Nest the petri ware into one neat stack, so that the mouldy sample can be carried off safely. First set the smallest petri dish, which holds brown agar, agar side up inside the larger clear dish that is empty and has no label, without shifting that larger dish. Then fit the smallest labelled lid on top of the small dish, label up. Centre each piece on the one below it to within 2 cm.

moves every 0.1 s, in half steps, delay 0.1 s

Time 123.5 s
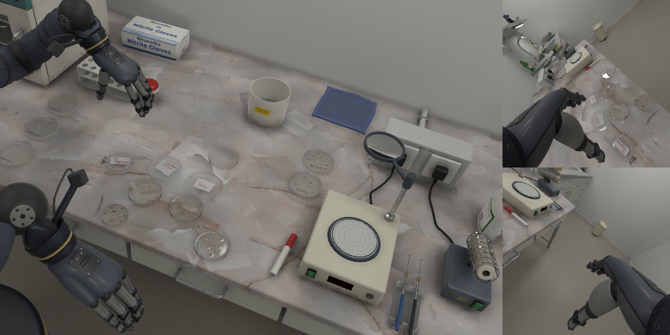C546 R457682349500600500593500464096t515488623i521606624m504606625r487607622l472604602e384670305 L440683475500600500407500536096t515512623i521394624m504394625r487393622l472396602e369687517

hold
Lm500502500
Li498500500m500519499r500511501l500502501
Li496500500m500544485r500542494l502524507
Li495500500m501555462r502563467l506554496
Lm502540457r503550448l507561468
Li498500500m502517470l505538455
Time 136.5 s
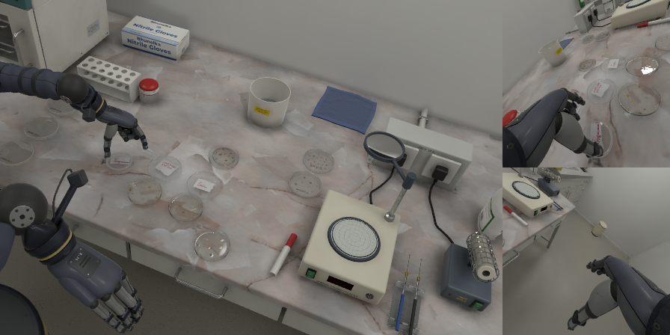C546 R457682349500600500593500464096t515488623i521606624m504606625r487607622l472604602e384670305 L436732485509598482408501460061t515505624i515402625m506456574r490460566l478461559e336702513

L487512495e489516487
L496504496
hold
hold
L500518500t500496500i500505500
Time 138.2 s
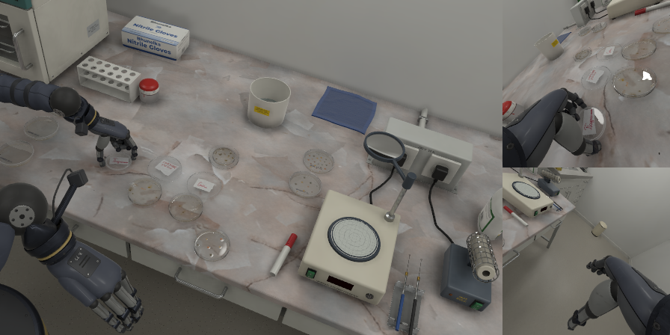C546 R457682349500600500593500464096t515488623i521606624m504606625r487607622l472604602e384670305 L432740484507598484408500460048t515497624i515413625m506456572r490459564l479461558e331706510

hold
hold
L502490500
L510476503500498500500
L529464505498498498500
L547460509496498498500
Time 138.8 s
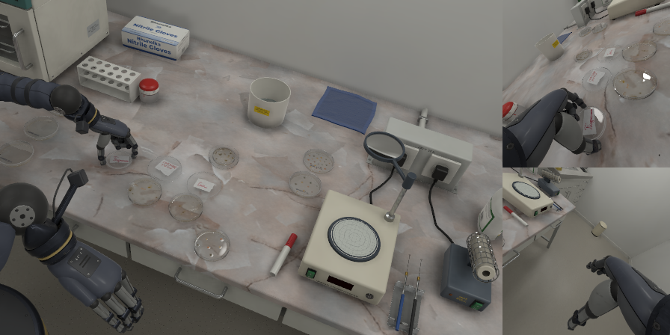C546 R457682349500600500593500464096t515488623i521606624m504606625r487607622l472604602e384670305 L433739484507598484409500460047t515497624i515414625m506456571r491460563l479461557e333705510

L570462515496496496500
L588468519494494497500e582474520
L598478521494492497500e584466520
L600484520493492495500e584466512
L600490520491492495500e579462508
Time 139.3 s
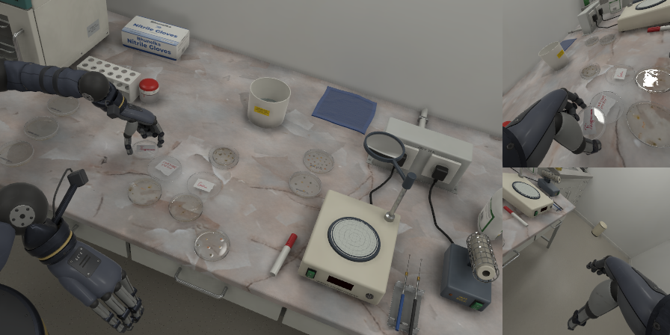C546 R457682349500600500593500464096t515488623i521606624m504606625r487607622l472604602e384670305 L454729488510597479411500455047t515497625i515414625m506456571r491460563l479461557e352700515

L600494520491494495500e577454507
L600498518493494495500e577444503
L596502519493492495500e576428501
L574502515493494495500e560424500
L549502511496496496500e542440498
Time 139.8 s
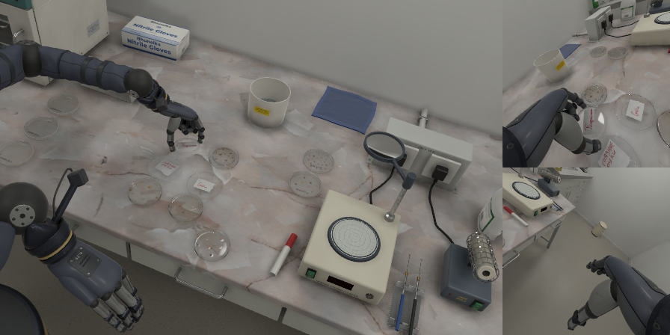C546 R457682349500600500593500464096t515488623i521606624m504606625r487607622l472604602e384670305 L479728492515595474413499450047t515497625i515414625m506456571r491460563l479461557e375684516

L537504510498496496500e531472493
L535504511498496496500e529514485
L539504510e526548477
L549508509496496496500
L561512510496496496500
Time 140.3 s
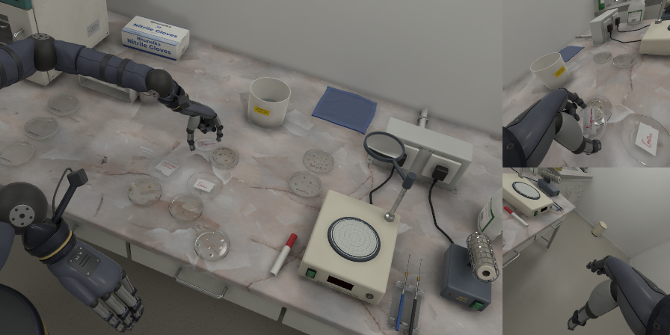C546 R457682349500600500593500464096t515488623i521606624m504606625r487607622l472604602e384670305 L493728496518594471415500447047t515497625i515413625m506456571r491460563l479461557e384681513

L555514507498496498500
R500500500 L538514502498498498500
L518508502
L504502504500498498500
L500498502
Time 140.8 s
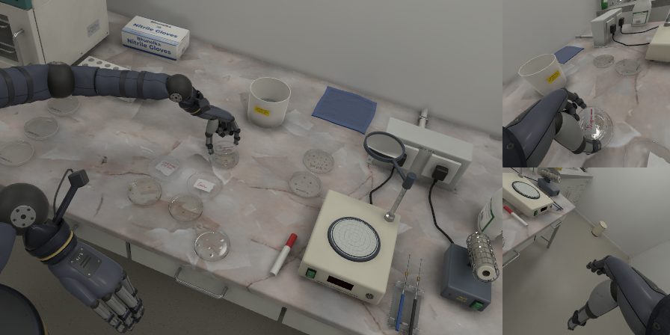C546 R457682349500600500593500464096t515488623i521606624m504606625r487607622l472604602e384670305 L505732498520593468417499445047t515497625i515413625m506456571r491460563l479461557e394692504

L500498500
R500500498
L500506498
L498514498
L498518498
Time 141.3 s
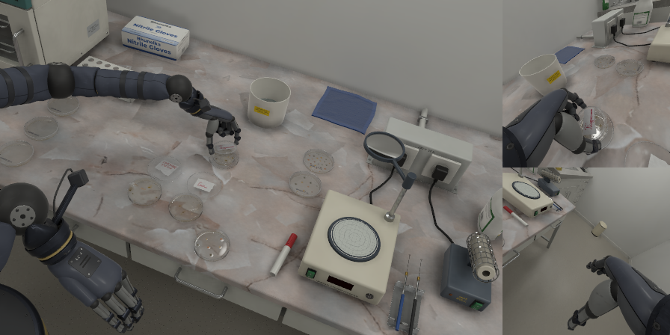C546 R457682349500600500593500464096t515488623i521606624m504606625r487607622l472604602e384670305 L505732498521592468417500444047t515497625i515413625m506456571r491460563l479461557e394692504

L500514500
L500510498
L502508496
hold
hold
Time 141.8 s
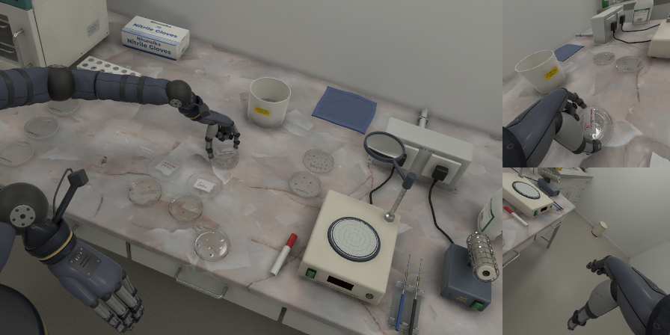C546 R457682349500600500593500464096t515488623i521606624m504606625r487607622l472604602e384670305 L505736498521593468417500444047t515497625i515413625m506456571r491460563l479461557e394694503

hold
Lt499497500i500503500
Lt500499500i500501500
Lt500501500i500499500
Lt500503500i500497500
Lt500504500i500496500
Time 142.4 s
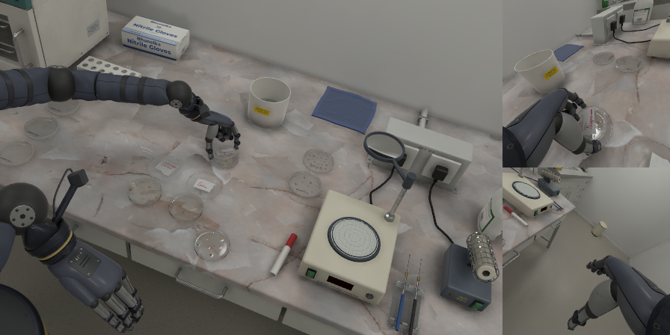C546 R457682349500600500593500464096t515488623i521606624m504606625r487607622l472604602e384670305 L505736497521592468417500444048t515498624i515412625m506456571r491460563l479461557e394694503

Lt500506500i500492500m500500501r500500501
Lt500503500m500500502r500500502l500500502
hold
L500494500m500500502r500500502
L498484498l500500501
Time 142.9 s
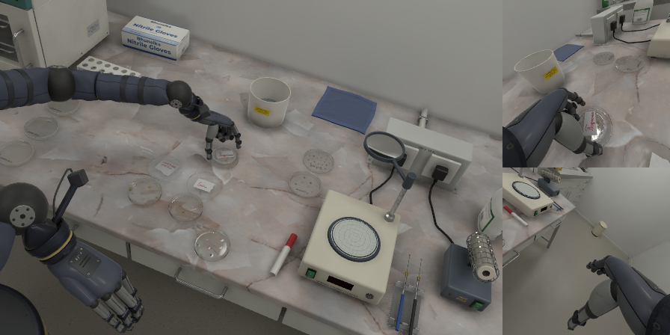C546 R457682349500600500593500464096t515488623i521606624m504606625r487607622l472604602e384670305 L505736497521593468417500444058t515503624i515404625m506456573r491460565l479461558e394694503

L494470497
L485456495
L475444492
L460436486
L452442485
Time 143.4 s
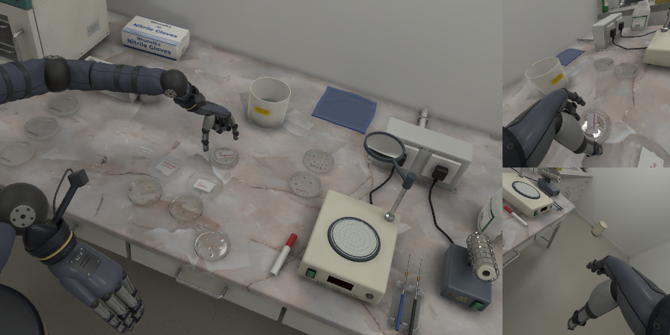C546 R457682349500600500593500464096t515488623i521606624m504606625r487607622l472604602e384670305 L501725496521592468417500444058t515503624i515404625m506456574r491460565l479461559e391689507

L460460486
L473476491e478440524
L479484492e482436520
L479484492e485450514
L479484488500502500500e485496508
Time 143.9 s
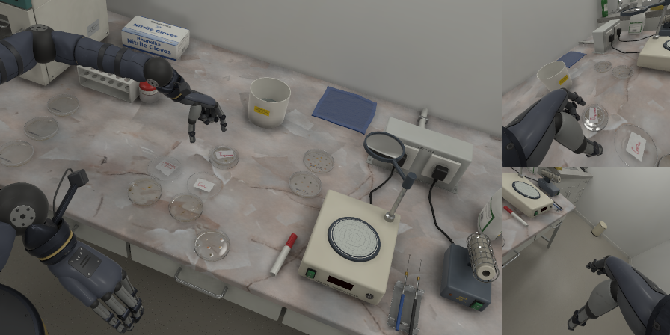C546 R457682349500600500593500464096t515488623i521606624m504606625r487607622l472604602e384670305 L492716493521593469417500444058t515503624i515404625m506456574r491460565l479461559e383673515

L475482486
L465480487
L463478490
L475486494
hold
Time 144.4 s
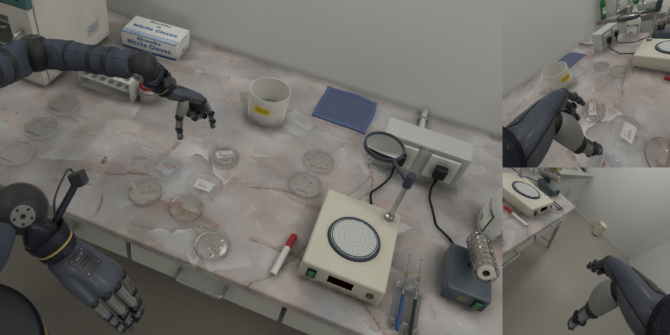C546 R457682349500600500593500464096t515488623i521606624m504606625r487607622l472604602e384670305 L484711490521592468417500445058t515503624i515404625m506456574r491460565l479461559e378682516

hold
hold
hold
hold
hold
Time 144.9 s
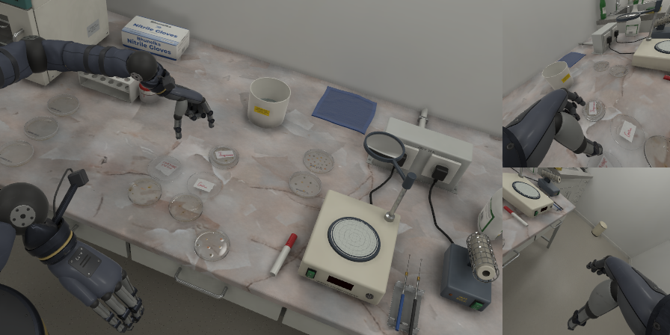C546 R457682349500600500593500464096t515488623i521606624m504606625r487607622l472604602e384670305 L484711490521593468417500445058t515503624i515404625m506456574r491460565l479461559e377683516

hold
L500500500
hold
hold
hold
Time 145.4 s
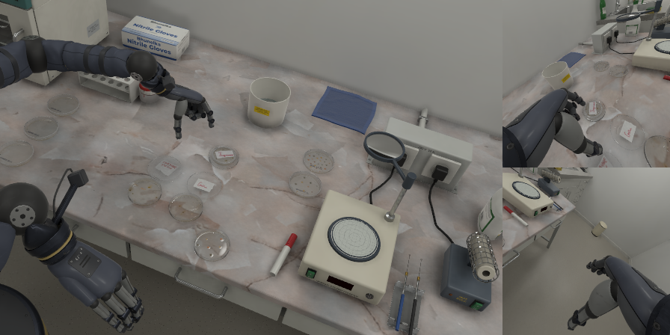C546 R457682349500600500593500464096t515488623i521606624m504606625r487607622l472604602e384670305 L484711490521593468417500445058t515503624i515404625m506456574r491460565l479461559e377683516

done
